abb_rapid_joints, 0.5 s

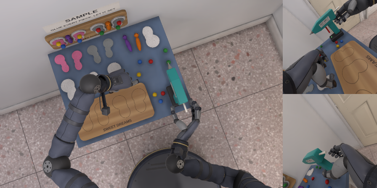R joints 6 6 -64 119 -75 -95 148, 439 -35 871, 96 22 -17, 22 -98 0, 60, tips 15 10 124, 21 84 125, 4 85 125, -12 85 122, -27 86 109. L joints 53 44 -46 92 89 -78 -42, 542 181 837, 0 0 -100, -22 98 0, 30, tips 16 -16 107, 16 -78 107, 6 -43 74, -10 -40 66, -22 -39 60. Torso joints 598. Base. Camera 318 136 2164, 14 -2 -99, -13 -99 0
T_ROB_R: MoveAbsJ [6.1,5.7,-63.7,118.8,-75.0,-95.3,148.2], vmax, fine, tool0;
T_ROB_R: g_MoveTo 59.8;
T_ROB_R: Set_thumb [15.1,9.6,124.5];
T_ROB_R: Set_index [21.0,84.4,125.2];
T_ROB_R: Set_middle [4.1,84.5,125.3];
T_ROB_R: Set_ring [-12.4,85.3,121.7];
T_ROB_R: Set_little [-27.2,86.4,109.4];
T_ROB_L: MoveAbsJ [52.7,43.7,-46.3,92.0,88.5,-77.6,-42.1], vmax, fine, tool0;
T_ROB_L: g_MoveTo 29.8;
T_ROB_L: Set_thumb [15.9,-15.7,107.2];
T_ROB_L: Set_index [16.0,-77.5,107.3];
T_ROB_L: Set_middle [6.3,-43.5,74.5];
T_ROB_L: Set_ring [-9.9,-40.3,66.1];
T_ROB_L: Set_little [-21.6,-39.4,59.5];
Set_torso [597.9];
Set_base [0.0,0.0,0.0];

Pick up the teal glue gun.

T_ROB_R: MoveAbsJ [10.1,3.9,-60.6,113.0,-70.9,-92.8,149.9], vmax, fine, tool0;
T_ROB_R: g_MoveTo 46.2;
T_ROB_R: Set_thumb [15.1,16.9,124.5];
T_ROB_R: Set_index [20.9,76.4,125.2];
T_ROB_R: Set_middle [4.1,76.6,125.4];
T_ROB_R: Set_ring [-12.4,77.3,121.7];
T_ROB_R: Set_little [-27.2,79.6,109.4];
T_ROB_L: MoveAbsJ [52.6,43.7,-46.3,92.0,88.5,-77.5,-42.2], vmax, fine, tool0;
T_ROB_L: g_MoveTo 30.1;
T_ROB_L: Set_thumb [15.7,-15.4,107.4];
T_ROB_L: Set_index [15.8,-77.7,107.3];
T_ROB_L: Set_ring [-9.9,-40.1,66.7];
T_ROB_L: Set_little [-21.2,-39.6,59.6];
